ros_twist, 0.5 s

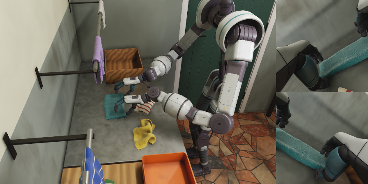R 657 -64 838, 50 0 -86, 86 0 50, 56, tips 22 23 153, 30 99 155, 6 99 155. L 658 135 839, 49 1 -87, -87 -1 -49, 66, tips 21 -19 153, 30 -105 155, 6 -106 155. Base. Camera 666 1351 1913, -7 -79 -60, -100 10 -1

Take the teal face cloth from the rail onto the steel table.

right_twist: {linear: {x: -0.015, y: 0.001, z: 0.017}, angular: {x: 0.01, y: 0.04, z: 0.00}}
right_gripper: {position: 0.072}
right_thumb: {thumb_x: -0.001, thumb_y: -0.012, thumb_z: -0.001}
right_index: {index_x: 0.000, index_y: 0.000, index_z: 0.000}
right_middle: {middle_x: 0.000, middle_y: 0.000, middle_z: 0.000}
left_twist: {linear: {x: -0.016, y: -0.002, z: 0.018}, angular: {x: 0.00, y: 0.05, z: 0.00}}
left_gripper: {position: 0.088}
left_thumb: {thumb_x: 0.000, thumb_y: 0.015, thumb_z: 0.000}
left_index: {index_x: 0.000, index_y: 0.000, index_z: 0.000}
left_middle: {middle_x: 0.000, middle_y: 0.000, middle_z: 0.000}
cmd_vel: {linear: {x: 0.000, y: 0.000}, angular: {z: 0.000}}
